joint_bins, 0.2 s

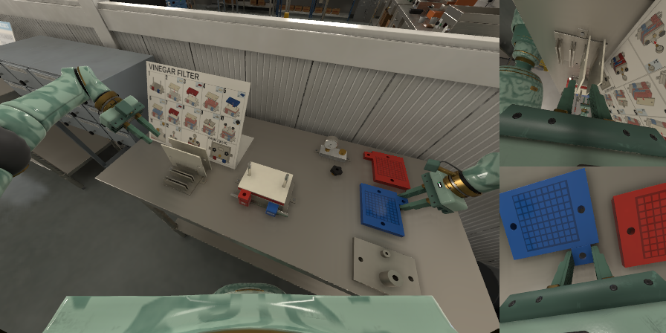R joints 93 87 -113 90 -86 66 -96, 384 -501 16, 11 32 -94, 94 -35 -1, 31. L joints 87 39 -81 38 -101 129 -158, 552 316 144, -26 -66 -70, 92 -38 2, 26. Torso joints 332. Base. Head 0 52. Camera 144 0 511, 61 0 -79, 0 -100 0

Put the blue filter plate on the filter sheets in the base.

128 128 128 128 128 128 128 50 128 128 128 128 128 128 128 60 128 128 128 128 128 128
